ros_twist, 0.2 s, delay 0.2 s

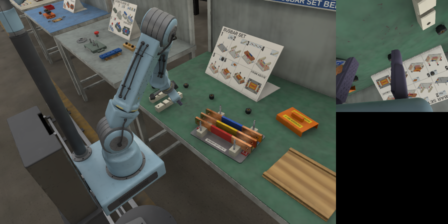R 462 152 104, 48 13 -87, 19 95 25, 51. Camera -119 -666 824, 42 65 -63, 78 -62 -12

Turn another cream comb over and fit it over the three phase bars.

twist: {linear: {x: -0.032, y: 0.187, z: -0.070}, angular: {x: -0.49, y: -0.27, z: 0.41}}
gripper: {position: 0.051}
